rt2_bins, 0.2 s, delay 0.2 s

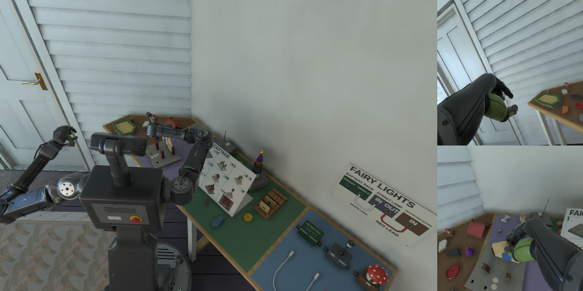R 603 -43 1042, 49 30 -82, 54 -84 1, 0, tips 14 41 124, 24 55 126, 5 55 125, -10 43 56, -22 42 51. L 447 414 1125, 66 -13 -74, -74 -27 -61, 7, tips 15 -31 124, 15 -63 126, 6 -43 74, -10 -40 66, -22 -39 59. Base. Camera -571 -314 2102, 71 -5 -70, 1 -100 7

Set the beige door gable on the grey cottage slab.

0 128 138 120 128 128 128 254 128 128 128 128 128 128 128 128 128 128 128 128 128 128 128 128 128 128 128 128 128 237 128 128 128 128 128 128 128 128 128 128 128 128 128 128 128 128 128 128
